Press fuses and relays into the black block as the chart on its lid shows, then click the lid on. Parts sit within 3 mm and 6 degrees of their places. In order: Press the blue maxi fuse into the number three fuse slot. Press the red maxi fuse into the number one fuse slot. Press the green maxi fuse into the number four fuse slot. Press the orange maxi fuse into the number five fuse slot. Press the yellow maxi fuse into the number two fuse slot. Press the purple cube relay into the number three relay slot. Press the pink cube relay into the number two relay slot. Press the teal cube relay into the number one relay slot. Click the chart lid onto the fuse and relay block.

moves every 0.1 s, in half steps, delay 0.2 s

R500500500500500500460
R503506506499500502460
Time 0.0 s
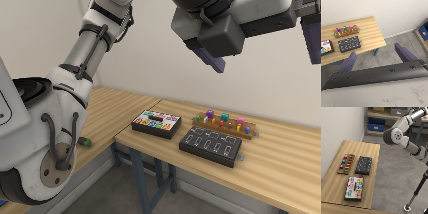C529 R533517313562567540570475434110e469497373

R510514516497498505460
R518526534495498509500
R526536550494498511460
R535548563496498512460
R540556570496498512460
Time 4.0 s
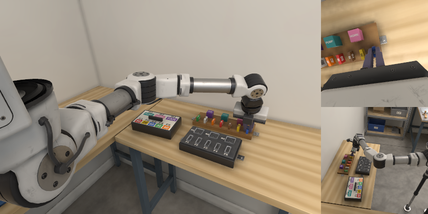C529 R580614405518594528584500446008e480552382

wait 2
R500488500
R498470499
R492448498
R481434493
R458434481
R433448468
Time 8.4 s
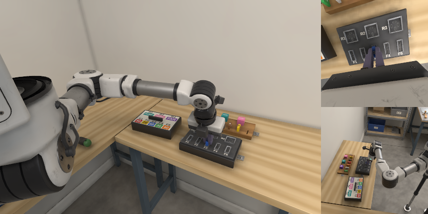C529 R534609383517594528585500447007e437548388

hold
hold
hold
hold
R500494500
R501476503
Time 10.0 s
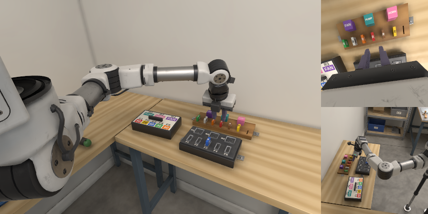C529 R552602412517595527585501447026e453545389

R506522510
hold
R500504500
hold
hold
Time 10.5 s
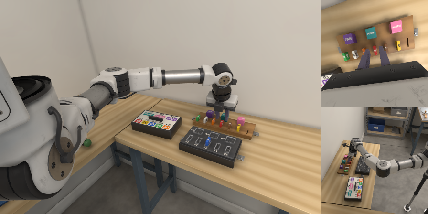C529 R557608419517595528584501446026e458548388

R500510500
R498522499
R499528497
R500526500500500500474
R500518500
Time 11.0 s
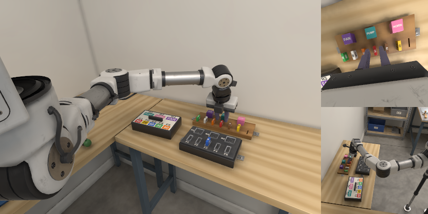C529 R557610419517595528584501446026e458549388

R500510500
R500504500
hold
hold
hold
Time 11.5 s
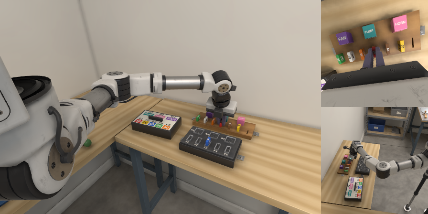C529 R557614419517595528584501447008e459551388

hold
R500484500
R498466499
R490440493
R475426483
R449434464
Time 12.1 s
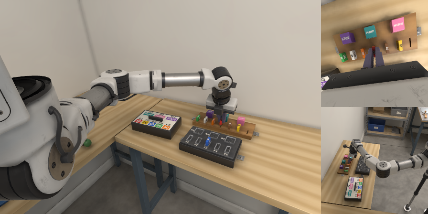C529 R556609419517595528584501447007e458550388

R426454448
R412476439e411496499
R408494434e409506493
R408502434e409504489
R413502437497498501500e413496485
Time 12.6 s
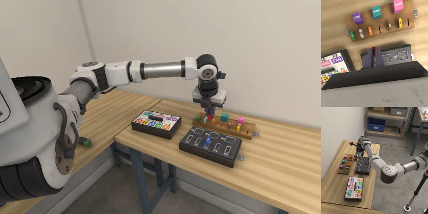C529 R539596407517594529584501446007e442543389

R426510446e431504485
R442518459e444508487
R465524475
R486524488
R497518496
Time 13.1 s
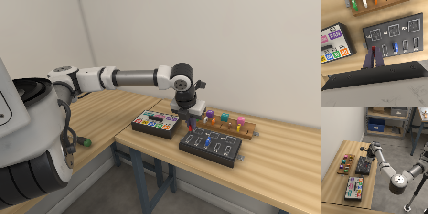C529 R520599393517594528585500447007e421544385

hold
hold
hold
R500508500
R500518500
R500524500
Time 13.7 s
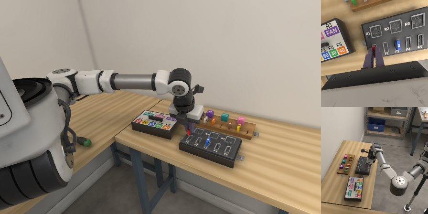C529 R519602392517595528585500447007e419545385

R500526500
R500528500
R500530500500502500500
R500534500
R500536500
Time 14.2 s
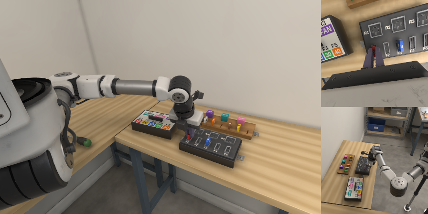C529 R519608392517594528585500447007e420548385

R500536500
R500534500
R500524500
R500512500
R500504500
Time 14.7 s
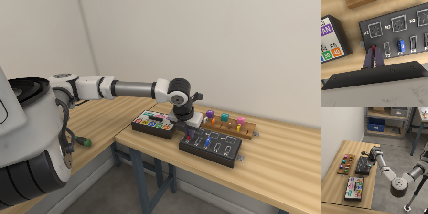C529 R519608392518594529585500447007e419549385

R500498500
R500496500
hold
R500496500500500500500
hold
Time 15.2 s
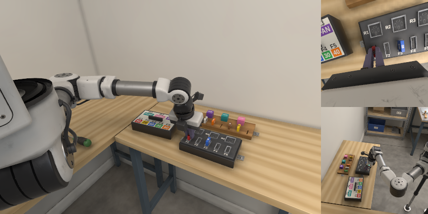C529 R519608392517595528585500447007e419548385

R500496500500500500519
hold
hold
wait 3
R500498500
R501484503
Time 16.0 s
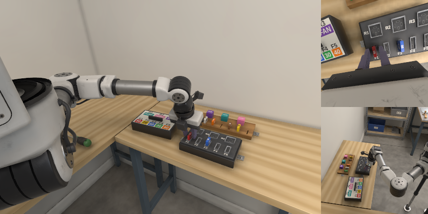C529 R519608393517595528585500447026e419548385

R503468511
R515468541
R529478576
R536490595
R538500601
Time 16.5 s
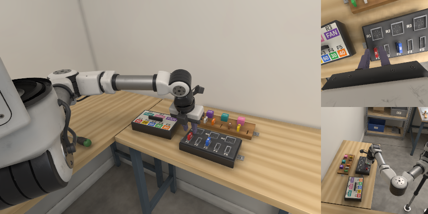C529 R520602396517595528585500447026e420545385

R539504603
R538508601
R533514589503500499500
R526522572
R516526544
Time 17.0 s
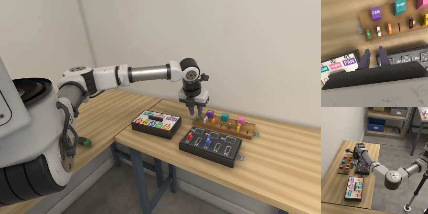C529 R530602423517595527585500447026e433545388

R508526520
R502518505
hold
hold
R500500500
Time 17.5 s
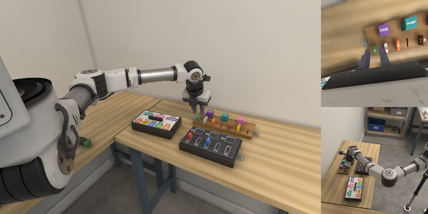C529 R534608433517595528585500447026e439548388

R500502500
R500512500
R500522500
R500526500
R500524500500500500474
R500518500
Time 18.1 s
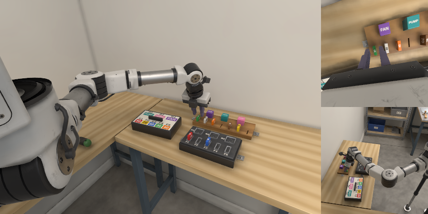C529 R534610433517594528585500447026e439550388

R500512500
hold
hold
hold
hold
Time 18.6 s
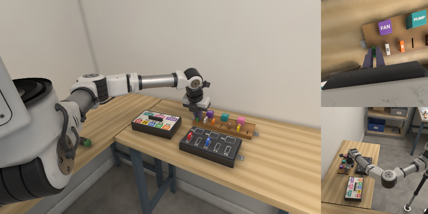C529 R534614433517594528585500447008e439552388

hold
R499484502
R500466500
R501444489
R503430472
R508436441
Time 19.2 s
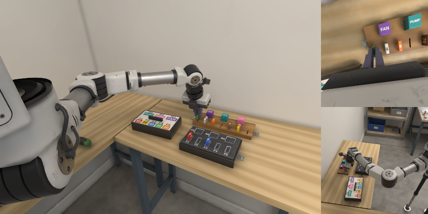C529 R534609433517594528585500447007e439550388

R514456413
R515478397
R515492393
R516498391e512504502
R516500391e517506502
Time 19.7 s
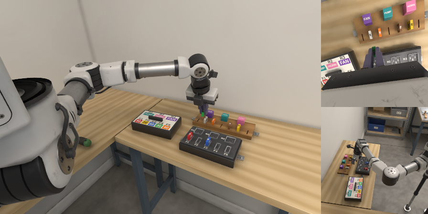C529 R537597413517594529585501447007e437542388

R515502393
R514504399
R512510416
R508518437
R506522463
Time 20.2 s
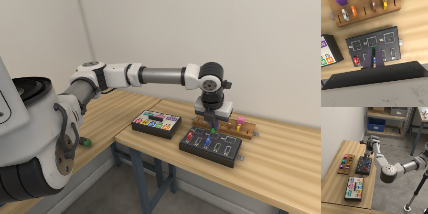C529 R541597385517594528585500447007e442542389

R501522485
R500514496
R500506500
hold
hold
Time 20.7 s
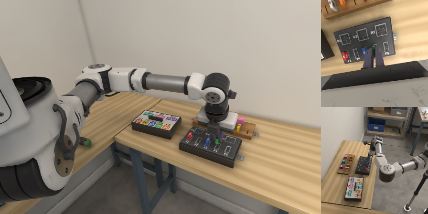C529 R542602378517594528585500447007e446545389

R500506500
R502516501
R503522499
R501526498
R500528500
R500532500
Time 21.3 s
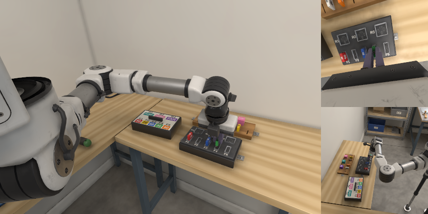C529 R542605378517594528585500447007e446546389

R500534500
R500542500
R500538500
R500536500
R500524500
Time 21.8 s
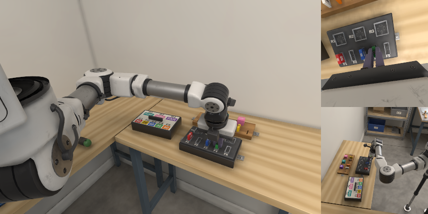C529 R542608378518594529585500447007e446548389

R500512500
R500504500
R500498500
R500496500
hold
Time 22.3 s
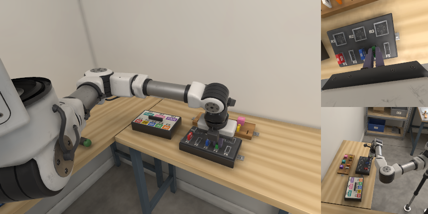C529 R542608378518594529585500447007e446548389

hold
R500496500500500500519
hold
hold
hold
hold
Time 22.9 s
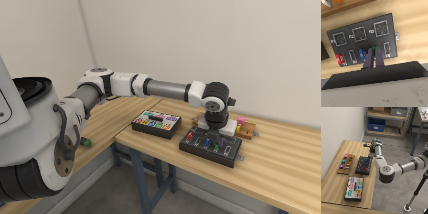C529 R542608378517594528585500447010e446548389

hold
R499492502
R500472504
R506464528
R511472566
R515484598
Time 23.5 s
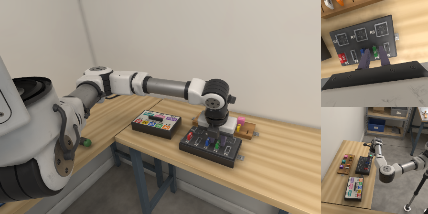C529 R542605379517594528585500447026e446546389

R517496610
R518504613
R518506613
R517512606
R516518591
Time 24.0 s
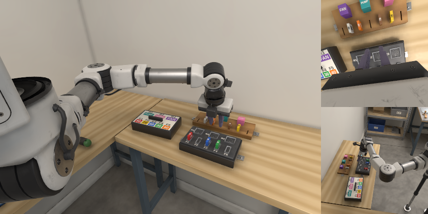C529 R546601403517595528585500447026e446544389

R511524566
R507528535
R503524513
hold
hold
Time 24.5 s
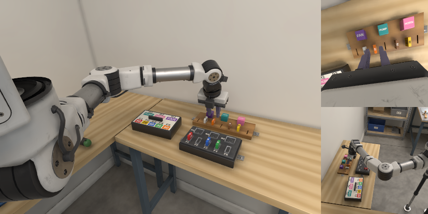C529 R549606424517595528585500447026e451547389

R500500500
hold
R500506500
R501516498
R501524498
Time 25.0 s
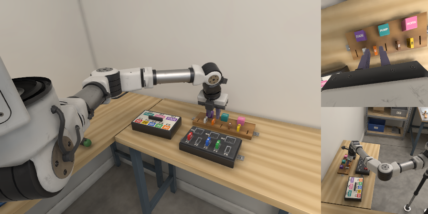C529 R549608424517594528585500447026e451548389

R500526500
R500522500500500500474
R500516500
R500508500
hold
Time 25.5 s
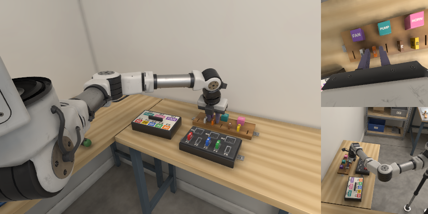C529 R549614424517594528585500447026e452551389

hold
hold
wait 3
R500486500
R501470498
R500448491
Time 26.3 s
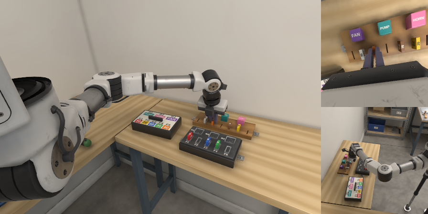C529 R549614424517594528585500447007e452551388

R499436479
R500436453
R499450423
R501470406
R500488399
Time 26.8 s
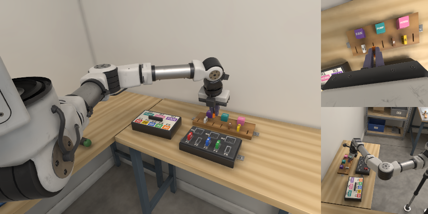C529 R549601419517594528585500447007e450544389

R500498394
R500500394
R500502399e521506499
R500504408
R501512424
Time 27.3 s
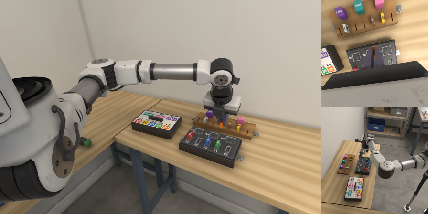C529 R549597392518594529585500447007e450541389

R500520444
R500522469
R500522487
hold
R500504500
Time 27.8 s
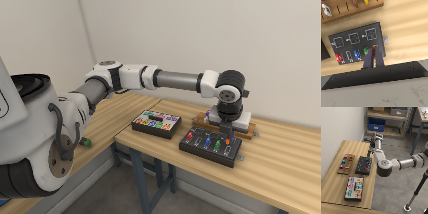C529 R549600374517594528585500447007e455543389

hold
hold
R500508500
R500516500
R500524500
R500526500500502500500
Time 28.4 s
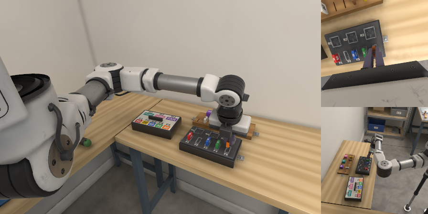C529 R549603373517594528585500447007e455544389

R500528500
R500530500
R500534500
R500540500
R500536500
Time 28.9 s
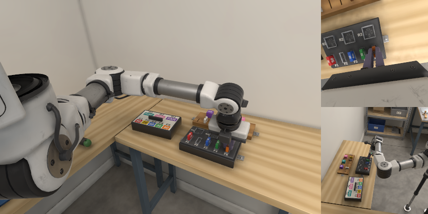C529 R549608373518594529585500447007e455547388

R500534500
R500524500
R500512500
R500504500
R500496500
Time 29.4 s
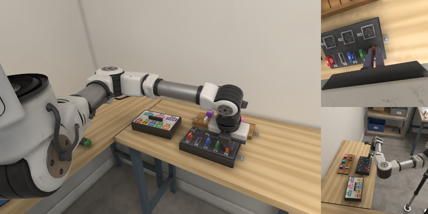C529 R549608373518594529585500447007e455547388

R500496500497500501500
hold
hold
R500496500500500500519
hold
hold
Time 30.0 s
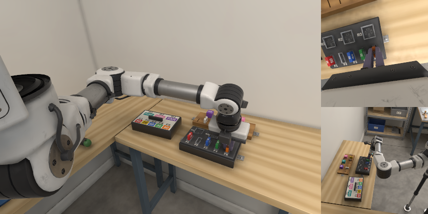C529 R550608373518594528585500447007e455547388

hold
hold
hold
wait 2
R500490500
R501474503
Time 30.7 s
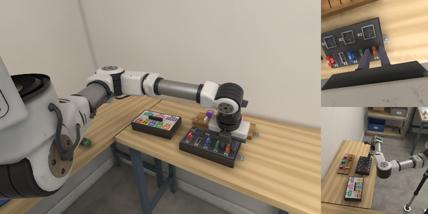C529 R550608373518594528585500447026e455547388

R513466523
R533470553
R550482578
R556496588
R556504592
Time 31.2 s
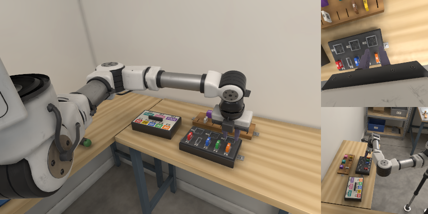C529 R554601381518594528585500447026e457544388

R556508592
R553512586
R546520573
R532526551
R516528526
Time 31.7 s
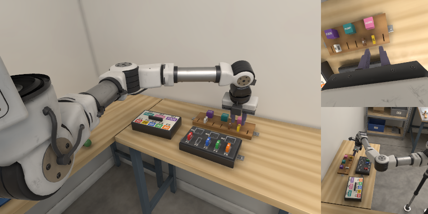C529 R569603404517595527585500447026e468544386

R506522510
R501510503502500501500
hold
hold
hold
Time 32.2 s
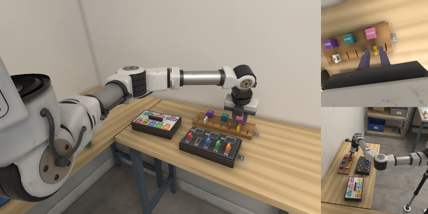C529 R572608410517595528585500447026e473547385

R500512500
R501522498
R501528498
R500526500500500500474
R500518500
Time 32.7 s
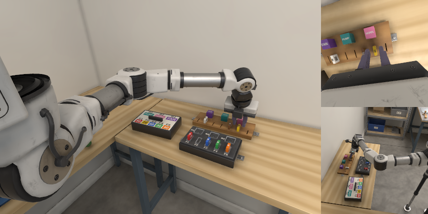C529 R572611409517594528585501447026e473548385

R500510500
hold
hold
hold
hold
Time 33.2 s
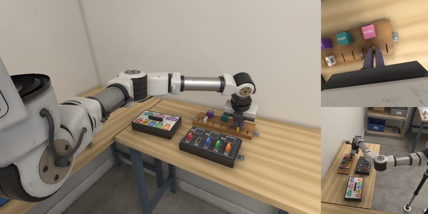C529 R572614410517594528585501447007e473550385

hold
R500486500
R498470499
R493448496
R482434491
R456434480
R432448467
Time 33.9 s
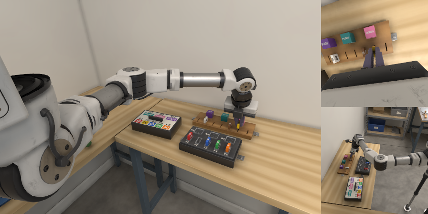C529 R572608409517594528585501447007e472547385

R415470460
R408488457
R405498453
R405500453498500499500e410508501
R408502455
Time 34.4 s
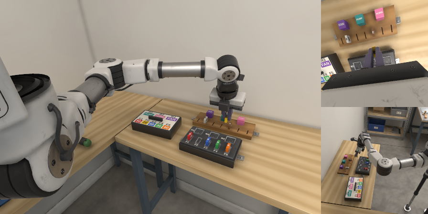C529 R553596401518594529585501447007e453541389

R416506459
R430514466
R448520475
R472524485
R489522494
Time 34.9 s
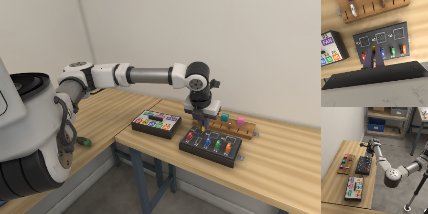C529 R530597390518594529585500447007e431542388

R498514499
hold
hold
hold
R500508500
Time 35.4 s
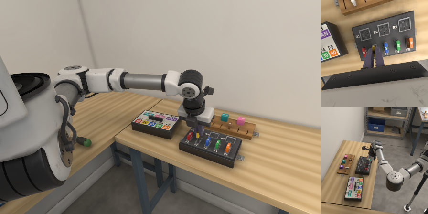C529 R527602388518594528585500447007e428544387

R498518499
R498526499
R500528500
R500528500
R500530500499500502500
R500536500
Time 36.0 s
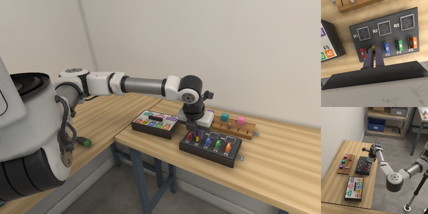C529 R526606388518594528585500447007e428546387

R500542500
R500536500
hold
R500524500
R500512500
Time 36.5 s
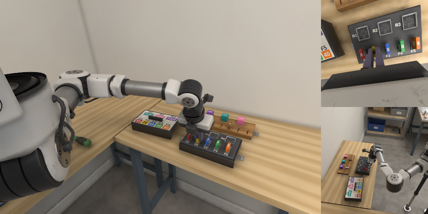C529 R526608388518594529585500447007e428548387

R500504500
R500498500
R500496500
hold
hold
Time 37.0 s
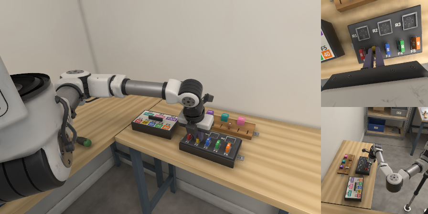C529 R527608388518594529585500447007e428547387

R500496500500500500519
hold
hold
hold
hold
hold
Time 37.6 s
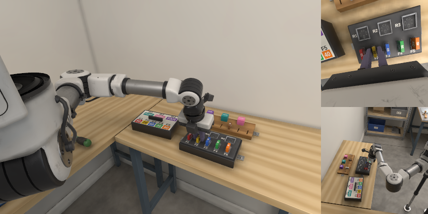C529 R527608388517594528585500447025e428547387

R500492500
R501474503
R510464525
R525468560
R538480587500500500518
